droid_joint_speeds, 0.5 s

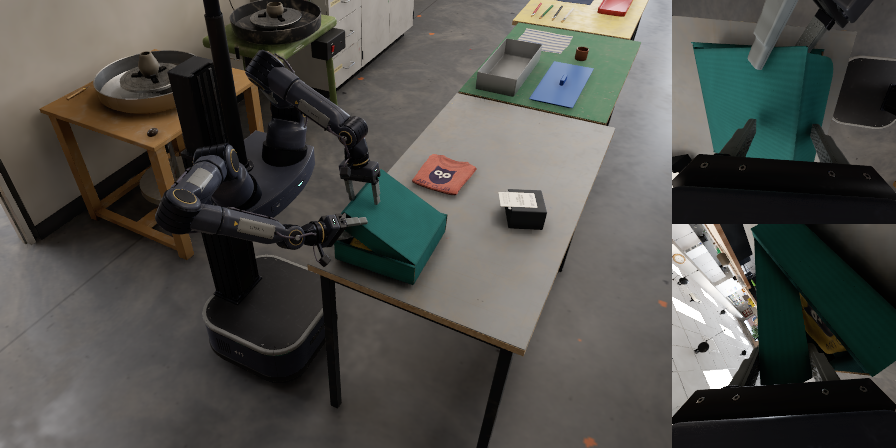R joints 61 58 52 115 -125 -19 146, 498 -126 142, 51 81 -27, -48 0 -88, 60. L joints -73 64 -65 89 -140 -59 94, 474 -39 184, 16 0 -99, -99 -1 -16, 75. Torso joints 533. Base. Camera 1094 -1230 1221, -40 65 -65, 87 49 -4

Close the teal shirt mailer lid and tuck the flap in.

[0.01, 0.01, 0.01, 0.01, 0.01, 0.02, -0.01, 0.48, 0.06, 0.03, 0.02, -0.06, 0.01, -0.03, -0.01, 0.32, 0.000, 0.000, 0.000, 0.000]
